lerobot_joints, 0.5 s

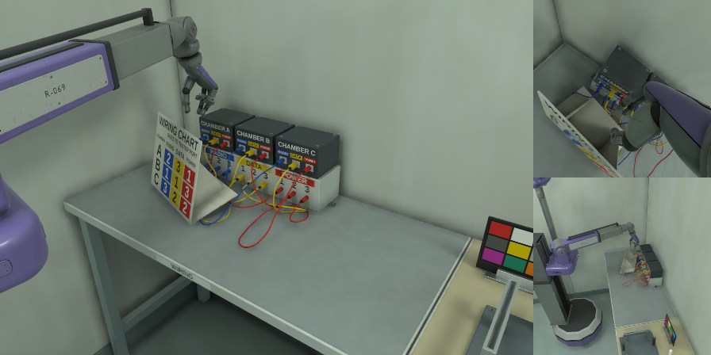R joints -23 93 200 -6 -79 22, 705 281 1026, -37 -1 -93, 93 2 -37, 34, tips 15 24 122, 24 73 123, 6 73 123, -8 31 78, -18 32 70. Torso joints 714. Base. Camera 7 -732 1423, 62 64 -46, 71 -70 -2
{"j1.pos": -22.9, "j2.pos": 93.5, "j3.pos": 200.4, "j4.pos": -5.7, "j5.pos": -79.4, "j6.pos": 22.2, "grip.pos": 36, "thumb_x.pos": 14.9, "thumb_y.pos": 24.0, "thumb_z.pos": 121.6, "index_x.pos": 23.8, "index_y.pos": 72.8, "index_z.pos": 122.7, "middle_x.pos": 6.3, "middle_y.pos": 72.6, "middle_z.pos": 122.6, "ring_x.pos": -8.4, "ring_y.pos": 31.3, "ring_z.pos": 78.1, "little_x.pos": -18.3, "little_y.pos": 32.2, "little_z.pos": 70.1, "t1.pos": 713.5, "forward.pos": 0.0, "left.pos": 0.0, "turn_left.pos": 0.0}

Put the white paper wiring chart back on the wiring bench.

{"j1.pos": -24.3, "j2.pos": 94.3, "j3.pos": 165.9, "j4.pos": -8.9, "j5.pos": -78.0, "j6.pos": 28.7, "grip.pos": 38, "thumb_x.pos": 15.0, "thumb_y.pos": 22.4, "thumb_z.pos": 121.6, "index_x.pos": 23.9, "index_y.pos": 73.3, "index_z.pos": 122.7, "middle_x.pos": 6.2, "middle_y.pos": 72.0, "middle_z.pos": 122.6, "ring_x.pos": -8.4, "ring_y.pos": 30.6, "ring_z.pos": 77.1, "little_x.pos": -18.1, "little_y.pos": 32.8, "little_z.pos": 70.5, "t1.pos": 713.6, "forward.pos": 0.0, "left.pos": 0.0, "turn_left.pos": 0.0}
